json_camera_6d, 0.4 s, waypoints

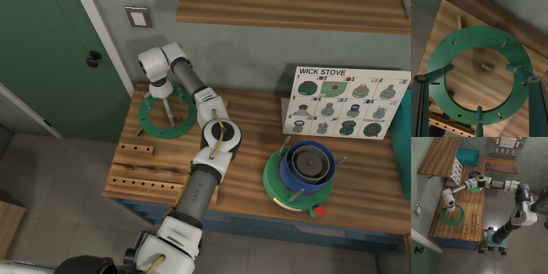R -155 -107 1083, 4 44 90, 98 14 -12, 144, tips 0 -78 201, 68 40 201, -67 39 202. Base. Camera 1893, -4 -45 -89
{"arm": {"position": [-0.155, -0.107, 1.083], "rotation": [0.179, -0.886, 0.428, 0.983, 0.143, -0.116], "gripper": 0.144, "thumb": [0.000, -0.078, 0.201], "index": [0.068, 0.040, 0.201], "middle": [-0.067, 0.039, 0.202]}, "base": [0.000, 0.000, 0.000]}

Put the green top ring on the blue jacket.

{"arm": {"position": [-0.058, -0.087, 1.012], "rotation": [0.233, -0.875, 0.424, 0.971, 0.190, -0.143], "gripper": 0.175, "thumb": [0.000, -0.108, 0.192], "index": [0.109, 0.065, 0.182], "middle": [-0.109, 0.067, 0.182]}, "base": [0.000, 0.000, 0.000]}
